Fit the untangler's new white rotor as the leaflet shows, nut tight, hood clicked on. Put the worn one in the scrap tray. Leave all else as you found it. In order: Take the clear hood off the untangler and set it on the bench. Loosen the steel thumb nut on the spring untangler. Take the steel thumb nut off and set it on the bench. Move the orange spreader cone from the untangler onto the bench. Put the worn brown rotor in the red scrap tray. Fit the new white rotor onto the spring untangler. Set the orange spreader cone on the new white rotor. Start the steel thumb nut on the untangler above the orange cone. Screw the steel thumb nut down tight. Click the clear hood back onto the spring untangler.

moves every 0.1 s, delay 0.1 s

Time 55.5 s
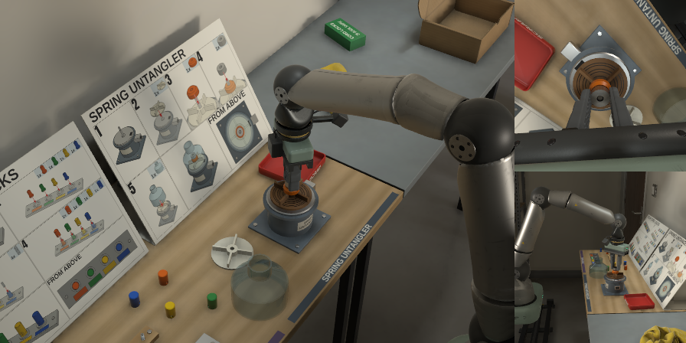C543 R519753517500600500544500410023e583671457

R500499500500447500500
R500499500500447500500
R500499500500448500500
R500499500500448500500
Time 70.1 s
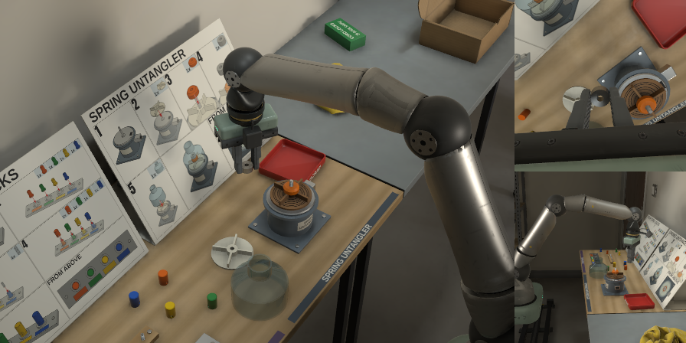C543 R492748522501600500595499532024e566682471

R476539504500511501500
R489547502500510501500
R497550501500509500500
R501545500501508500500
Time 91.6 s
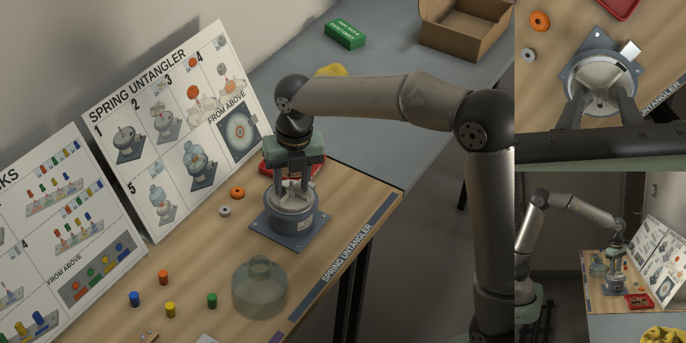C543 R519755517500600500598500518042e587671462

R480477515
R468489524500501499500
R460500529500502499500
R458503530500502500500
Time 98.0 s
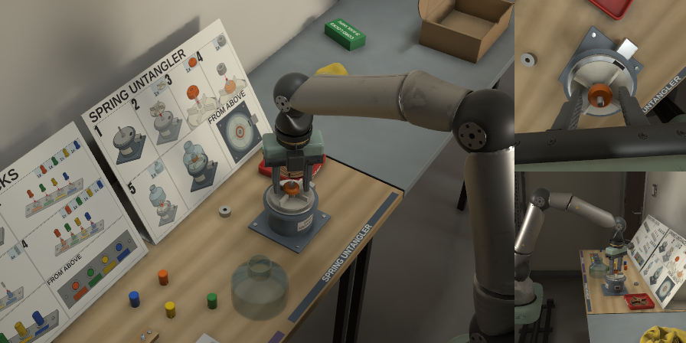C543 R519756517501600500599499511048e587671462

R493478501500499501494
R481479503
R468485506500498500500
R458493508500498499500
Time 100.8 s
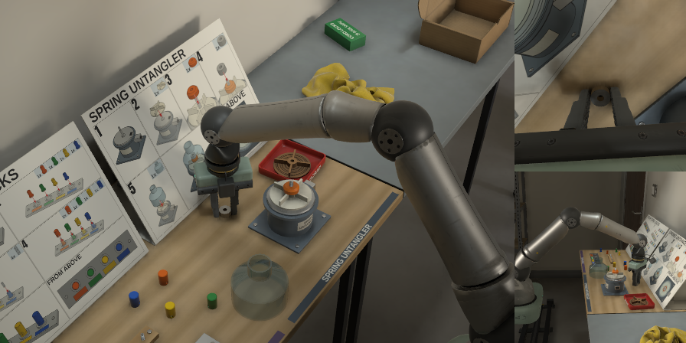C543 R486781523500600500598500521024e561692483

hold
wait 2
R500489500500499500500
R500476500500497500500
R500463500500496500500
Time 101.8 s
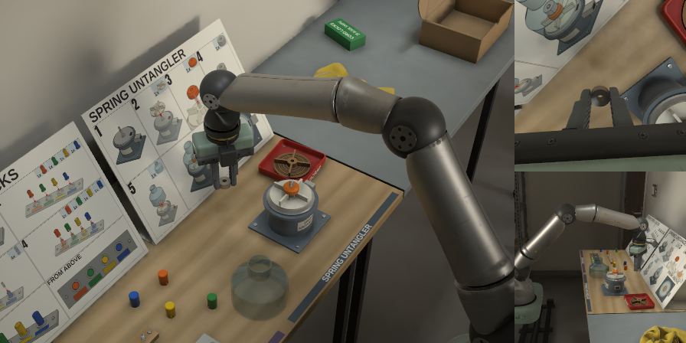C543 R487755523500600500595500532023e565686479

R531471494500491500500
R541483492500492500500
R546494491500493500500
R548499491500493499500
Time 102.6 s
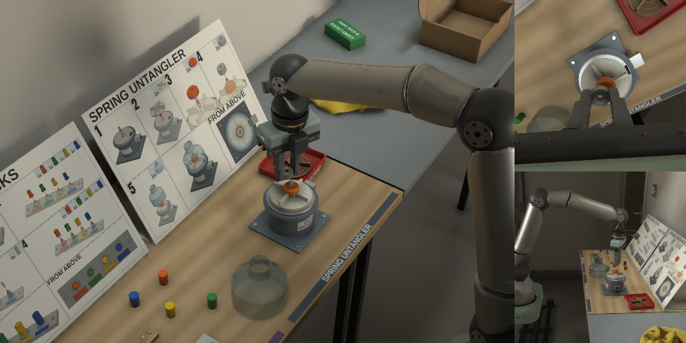C543 R519749517500600500586501552023e589671463

hold
hold
hold
R499504500
R499507500
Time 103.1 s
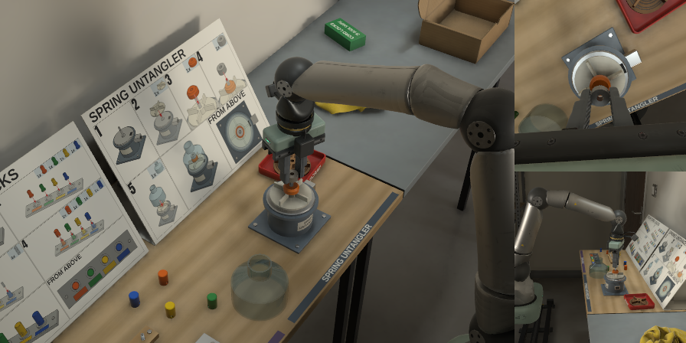C543 R519750517500600500585500552023e589671463

R500508500
R500508500
R500505500
hold
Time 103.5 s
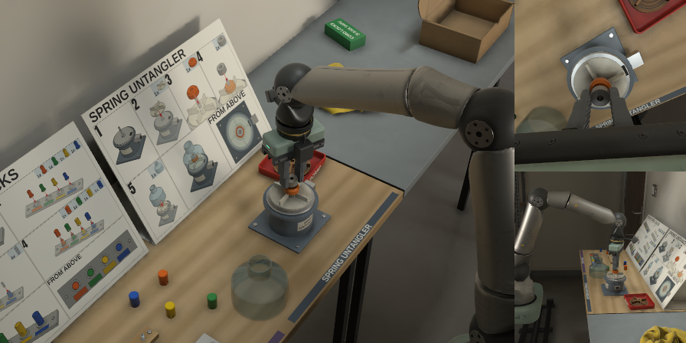C543 R519753517500600500586500552023e589671463

hold
R500502500500508500500
R500502500500519500500
R500502500500534500500
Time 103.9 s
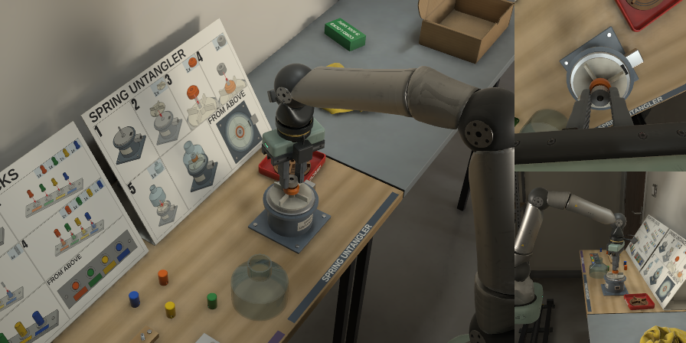C543 R519753517500600500594500533023e588671463

R500502500500547500500
R500502500500553500500
R500502500500555500500
R500501500500556500500
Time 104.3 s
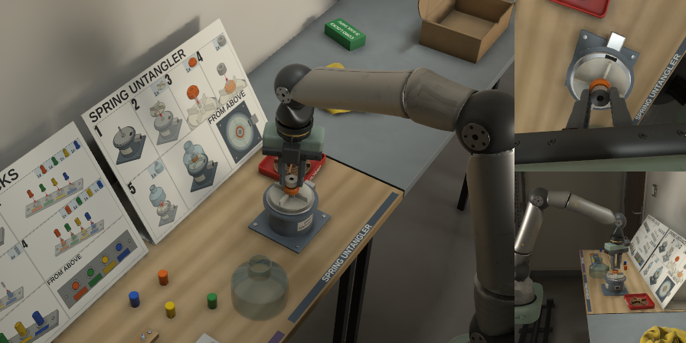C543 R519753517500600500594500465023e587671461

R500501500500555500500
R500501500500555500500
R500501500500555500500
R500501500500555500500
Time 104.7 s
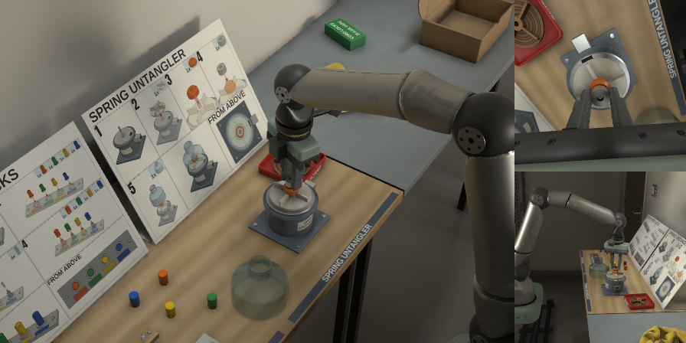C543 R519753517500600500536500407023e585670459

R500501500500555500500
R500501500500554500500
R500501500500554500500
R500501500500555500500
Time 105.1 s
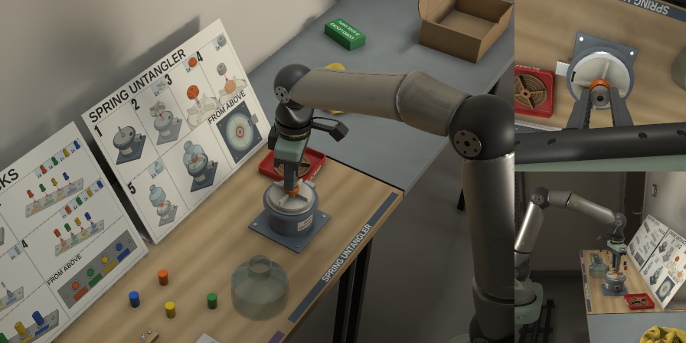C543 R519753517500600500456500410023e584670458

R500501499500555500500
R500501499500555500500
R500501499500555500500
R500501499500555500500
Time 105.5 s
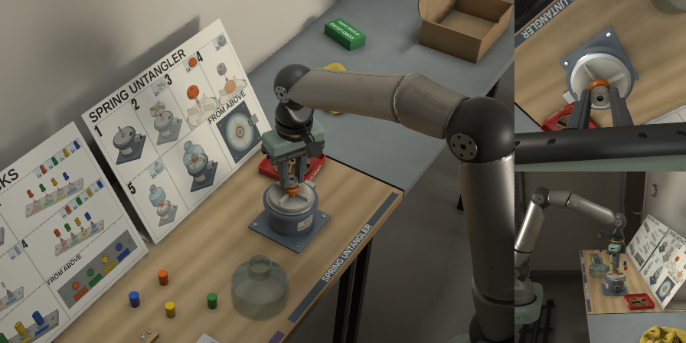C543 R519753517500600500404500474023e582670456

R500501499500555500500
R500501499500555500500
R500501499500554500500
R500501499500554500500
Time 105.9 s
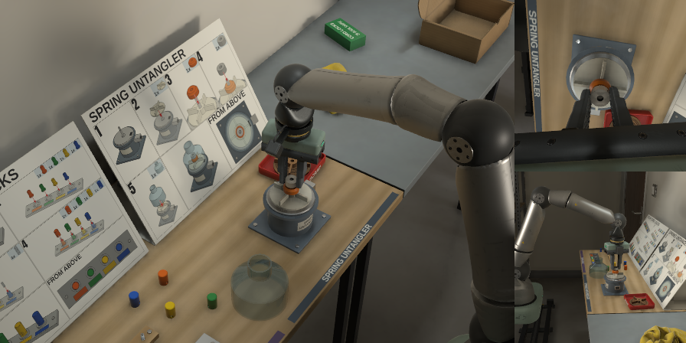C543 R519753517500600500416500554023e581670455

R500501499500555500500
R500501499500555500500
R500501499500555500500
R500501500500555500500
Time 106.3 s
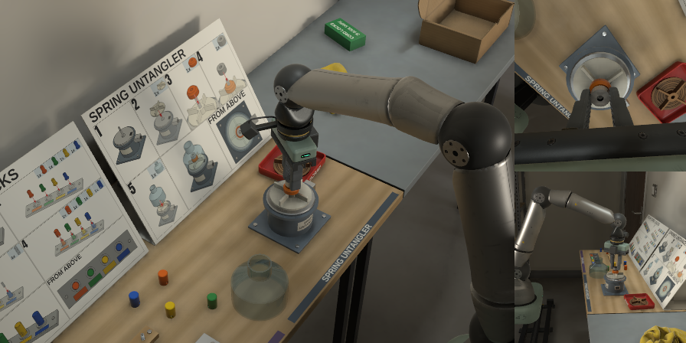C543 R519753517500600500484500599023e580670454

R499501500500551500500
R499501500500531500500
hold
R500500500500502500500
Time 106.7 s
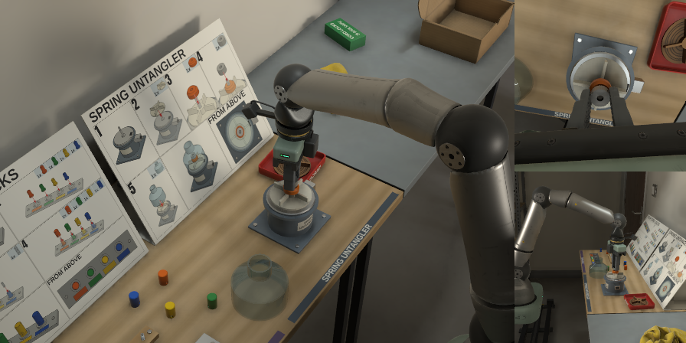C543 R519753517500600500532500595023e579671453

hold
hold
R499500500500491500511
R499500500500481500500
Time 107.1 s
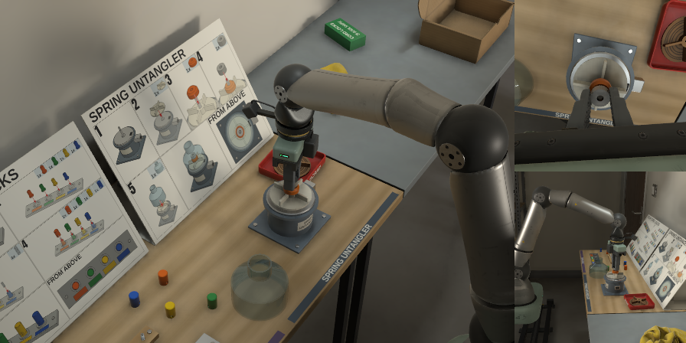C543 R519753517500600500523500597034e579671453

R500500500500467500500
R500500500500454500500
R500500500500448500500
R500500500500447500500
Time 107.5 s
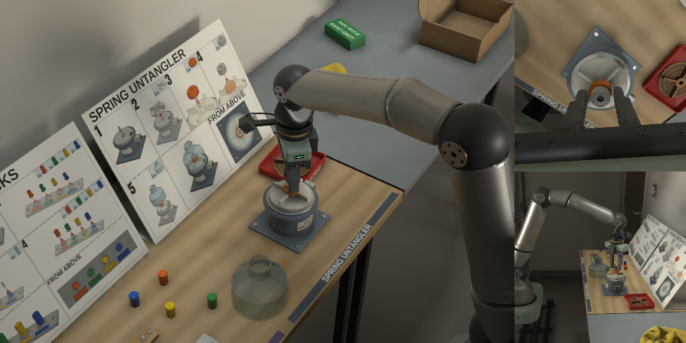C543 R519753517500600500455500589034e580670454

R500500500500448500500
R500500500500448500500
R500500500500447500500
R500500500500447500500
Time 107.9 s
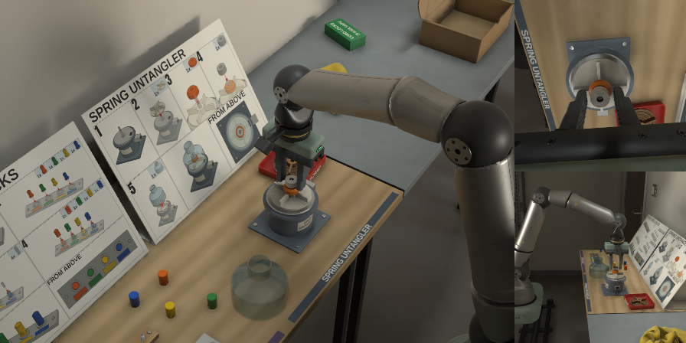C543 R519753517500600500408500538034e581670455

R500500500500448500500
R500500500500448500500
R500500500500447500500
R501500500500447499500
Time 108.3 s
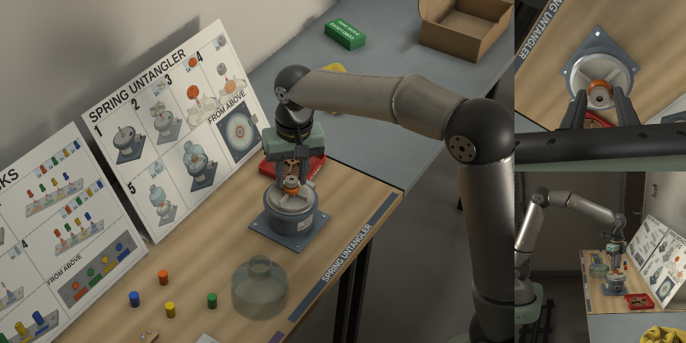C543 R519753517500600500409500459034e583670456

R500500500500448499500
R500500500500448500500
R500500500500447500500
R500500500500447500500
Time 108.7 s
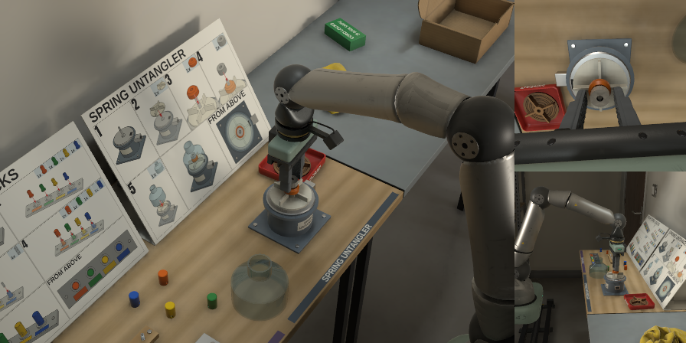C543 R519753517500600500477500403034e584670458

R500500500500448500500
R500500500500448500500
R500500500500447500500
R500500500500447500500
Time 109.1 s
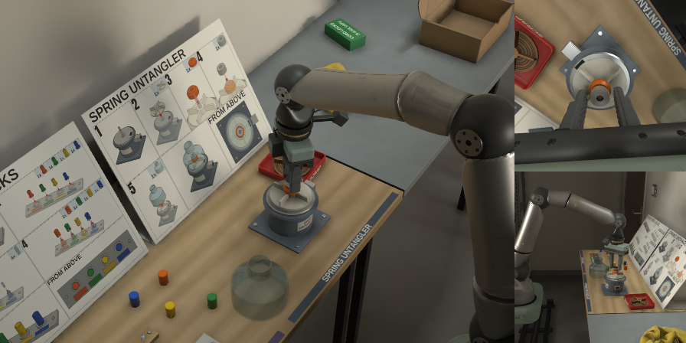C543 R519753517500600500546500411034e585670459

R500500500500448500500
R500500500500447500500
R500500500501447500500
R500500500501448500500
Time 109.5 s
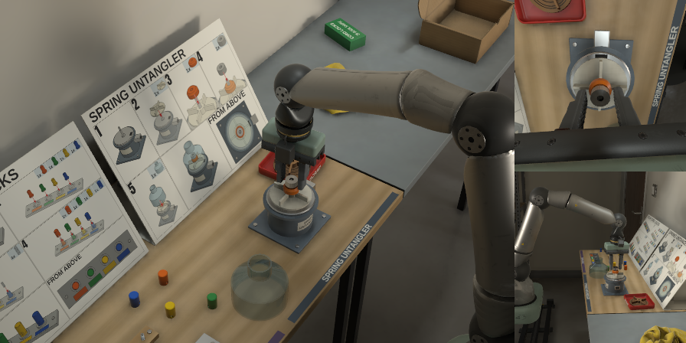C543 R519753517500600500596500472034e586670460

R500500500500448500500
R500500500500451500500
R500500500500470500500
R500500500500490500500
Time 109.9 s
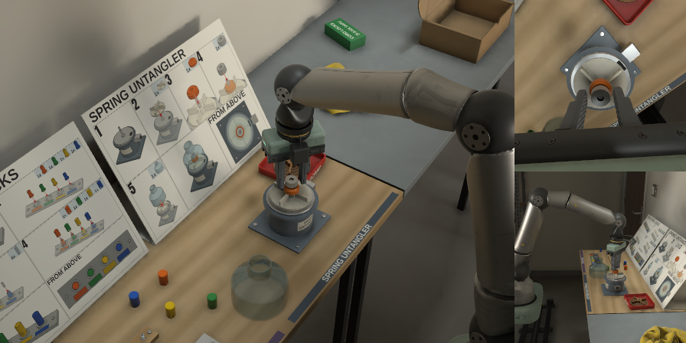C543 R519753517500600500593500537034e587671462

hold
hold
R500501500500508500466
R500501500500519500500
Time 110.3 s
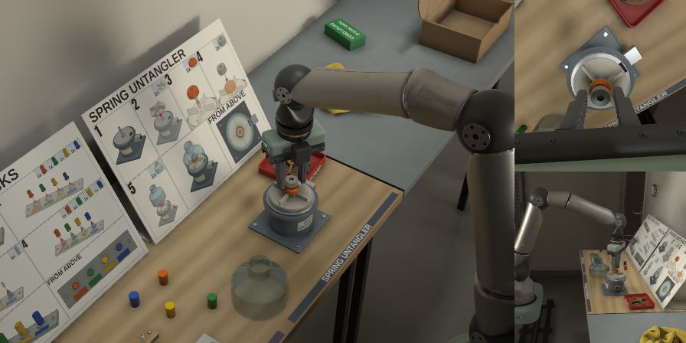C543 R519753517500600500594500534032e587671462

R500501500500534500500
R500501500500546500500
R500501500500551500500
R500501500500553500500
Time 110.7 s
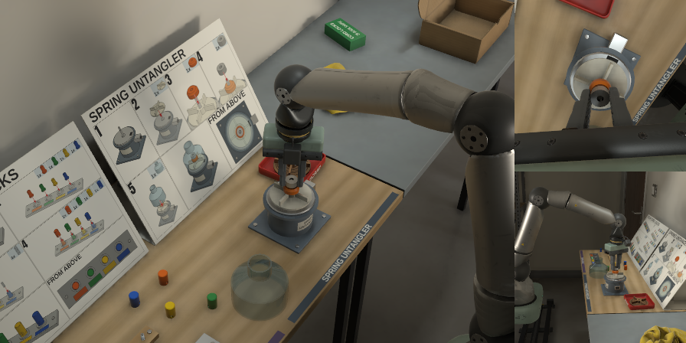C543 R519753517500600500596500471023e586670460

R500500500500553500500
R500500500500553500500
R500500500500553500500
R500500500500553500500
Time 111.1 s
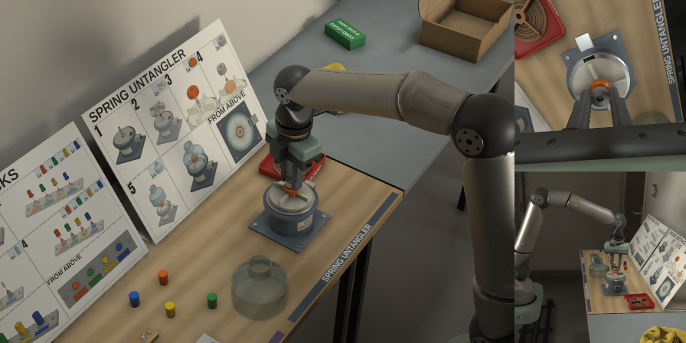C543 R519753517500600500544500410023e585670459

R500500500500552501500
R500500500500552501500
R500500500500553500500
R500500500500553500500
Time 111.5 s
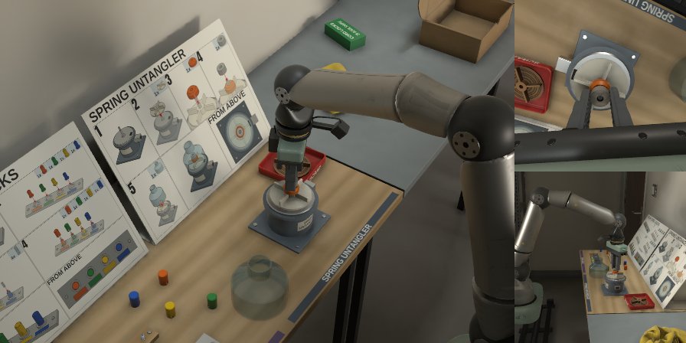C543 R519753517500600500465500406023e583670457

R500500500500553500500
R500500500500552500500
R500500500500552500500
R500500500500553500500
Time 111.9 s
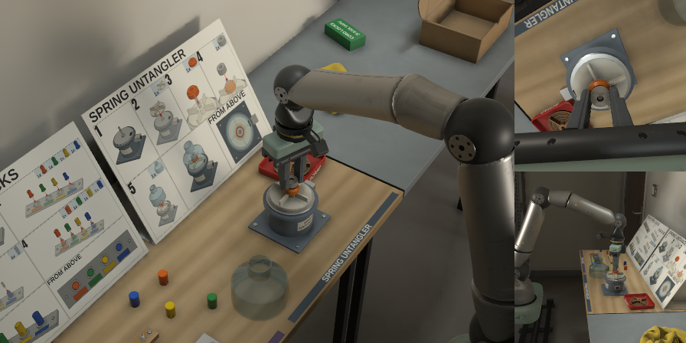C543 R519753517500600500408500460023e582670456

R500500500500553500500
R500500500500553500500e500500499
R500500500500552501500
R500500500500552500500
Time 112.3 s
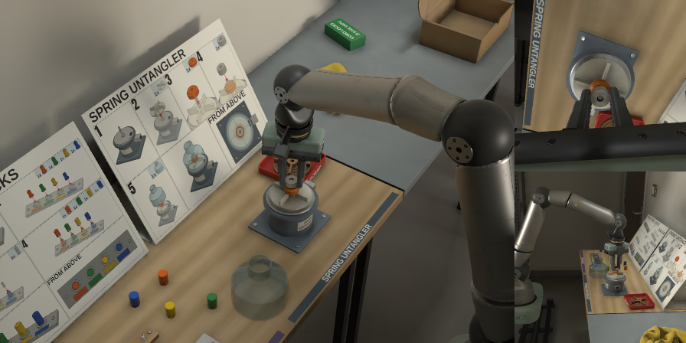C543 R519753517500600500408500539023e581670455

R500500500500553500500
R500500500500553500500
R500500500500552500500
R500500500500552500500
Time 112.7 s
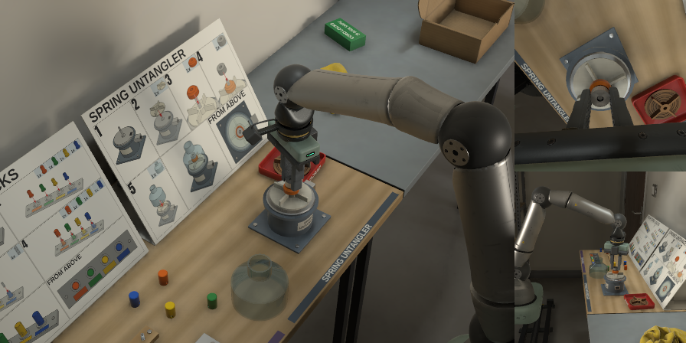C543 R519753517500600500465500594023e580671454

R500500500500553500500
R500500500500549500511
R500500500500530500500
R500500500501510500500
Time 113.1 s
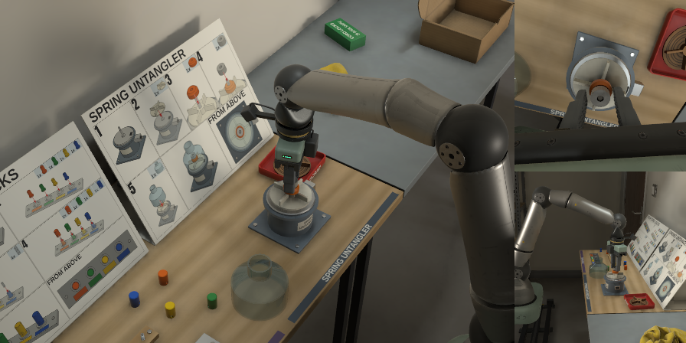C543 R519753517500600500532500595034e579671453

hold
R500500500500500500500
R500500500
hold
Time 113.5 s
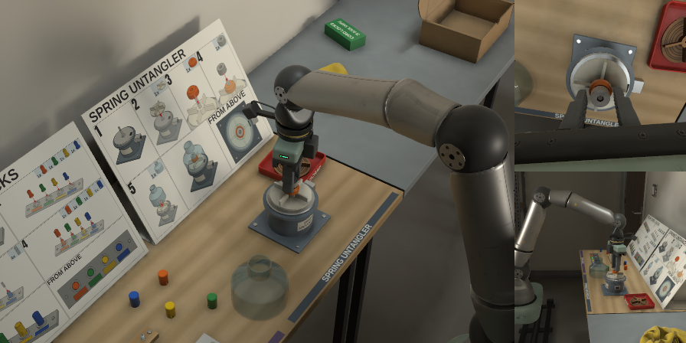C543 R519753517500600500532500595034e579671453

hold
R500500500500477500500
R500500500500453500500
R500500500500446500500
R500500500500446500500
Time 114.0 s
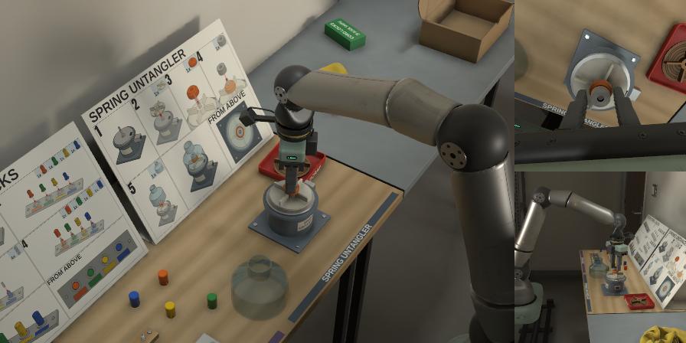C543 R519753517500600500487500599034e580670453

R500500500500446500500
R500500500500446500500
R500500500500446500500
R500500500500446500500
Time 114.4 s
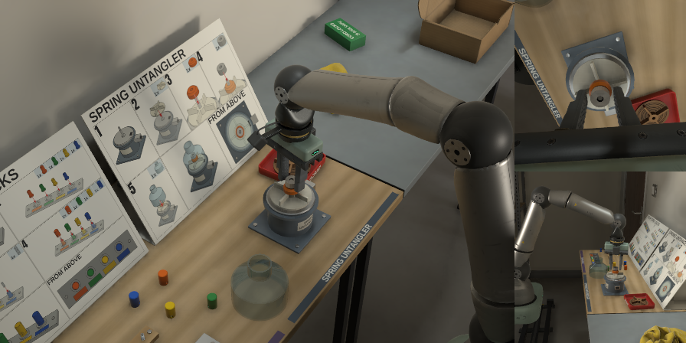C543 R519753517500600500418500557034e581670455

R500500500500446500500
R500499500500446499500
R500499500500446499500
R500500500500446500500
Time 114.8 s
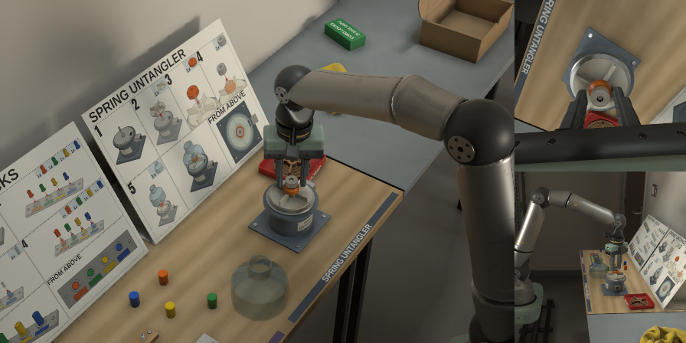C543 R519753517500600500405500468034e582670456

R500500500500446500500
R500500500500446500500
R500500500500446500500
R500500500500446500500
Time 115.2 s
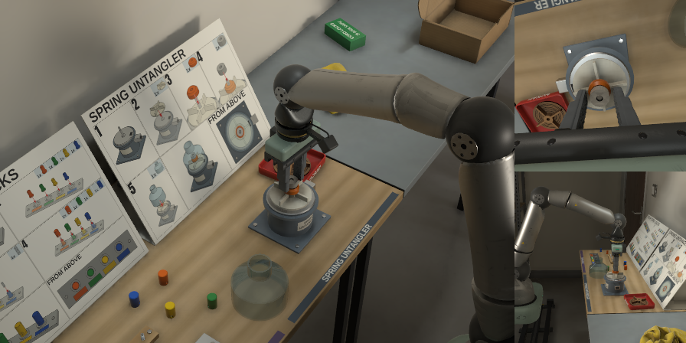C543 R519753517500600500451500413034e584670458

R500500500500446500500
R500501500500446500500
R500500500500446500500
R500500500500446500500
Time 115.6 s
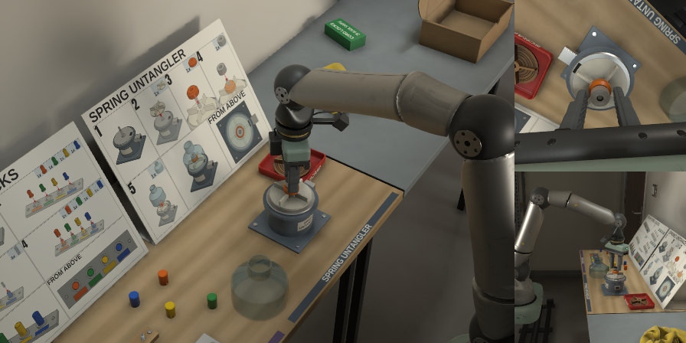C543 R519753517500600500532500405034e585670459

R500500500500446500500
R500500500500446500500
R500500500500445500500
R500500500500446500500
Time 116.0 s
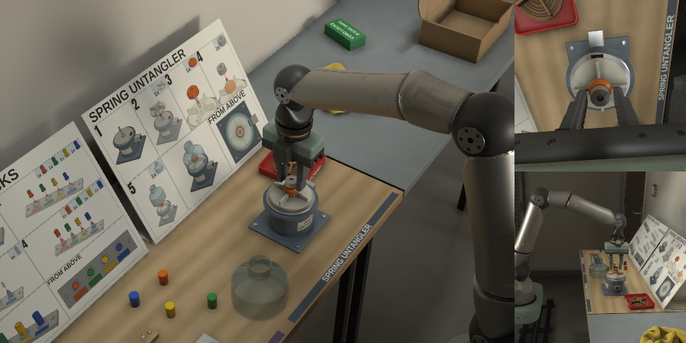C543 R519753517500600500592500460034e586671461

R500500500500446500500
R500500500500450500500
R500500500500469500500
hold
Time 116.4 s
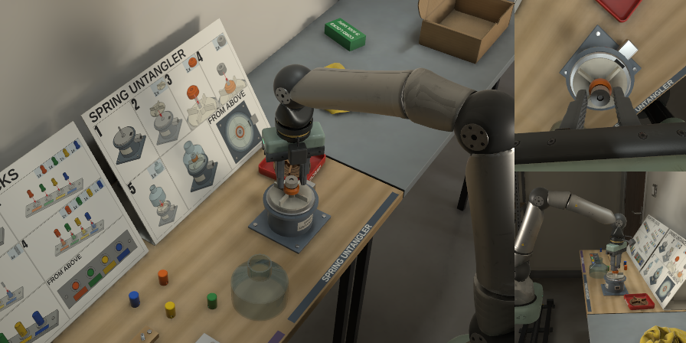C543 R519753517500600500594500535034e587671462

hold
hold
R500501500500508500466
R500501500500519500500
